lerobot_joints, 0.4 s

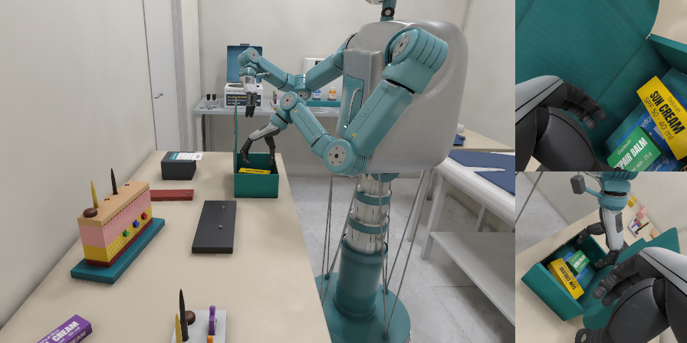R joints 43 40 -22 100 86 -97 -58, 448 -227 1025, 8 2 -100, -7 100 1, 40, tips 15 20 124, 21 74 125, 4 75 125. L joints 28 2 -57 106 -13 -100 48, 412 -5 903, 1 12 -99, -100 6 0, 64, tips 15 -7 124, 21 -86 125, 4 -86 125. Torso joints 369. Base. Camera 451 1059 1293, -3 -93 -37, -100 2 3
{"right_j1.pos": 43.4, "right_j2.pos": 39.6, "right_j3.pos": -22.1, "right_j4.pos": 99.6, "right_j5.pos": 85.7, "right_j6.pos": -97.3, "right_j7.pos": -58.2, "right_grip.pos": 41, "right_thumb_x.pos": 15.2, "right_thumb_y.pos": 19.7, "right_thumb_z.pos": 124.1, "right_index_x.pos": 20.8, "right_index_y.pos": 74.1, "right_index_z.pos": 124.9, "right_middle_x.pos": 4.4, "right_middle_y.pos": 74.8, "right_middle_z.pos": 125.1, "left_j1.pos": 28.4, "left_j2.pos": 1.5, "left_j3.pos": -56.7, "left_j4.pos": 105.8, "left_j5.pos": -12.8, "left_j6.pos": -99.5, "left_j7.pos": 47.7, "left_grip.pos": 66, "left_thumb_x.pos": 14.8, "left_thumb_y.pos": -7.0, "left_thumb_z.pos": 124.4, "left_index_x.pos": 21.0, "left_index_y.pos": -86.0, "left_index_z.pos": 125.3, "left_middle_x.pos": 3.6, "left_middle_y.pos": -85.7, "left_middle_z.pos": 125.0, "t1.pos": 369.1, "forward.pos": 0.0, "left.pos": 0.0, "turn_left.pos": 0.0}

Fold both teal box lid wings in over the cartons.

{"right_j1.pos": 62.3, "right_j2.pos": 33.7, "right_j3.pos": -40.8, "right_j4.pos": 80.1, "right_j5.pos": 95.6, "right_j6.pos": -104.2, "right_j7.pos": -84.0, "right_grip.pos": 42, "right_thumb_x.pos": 15.4, "right_thumb_y.pos": 19.6, "right_thumb_z.pos": 124.0, "right_index_x.pos": 20.8, "right_index_y.pos": 74.3, "right_index_z.pos": 124.7, "right_middle_x.pos": 4.5, "right_middle_y.pos": 74.9, "right_middle_z.pos": 125.0, "left_j1.pos": 31.8, "left_j2.pos": 11.4, "left_j3.pos": -53.0, "left_j4.pos": 119.6, "left_j5.pos": 5.7, "left_j6.pos": -96.7, "left_j7.pos": 28.8, "left_grip.pos": 67, "left_thumb_x.pos": 14.9, "left_thumb_y.pos": -7.1, "left_thumb_z.pos": 124.4, "left_index_x.pos": 20.9, "left_index_y.pos": -85.8, "left_index_z.pos": 125.3, "left_middle_x.pos": 3.7, "left_middle_y.pos": -85.9, "left_middle_z.pos": 125.0, "t1.pos": 369.0, "forward.pos": 0.0, "left.pos": 0.0, "turn_left.pos": 0.0}
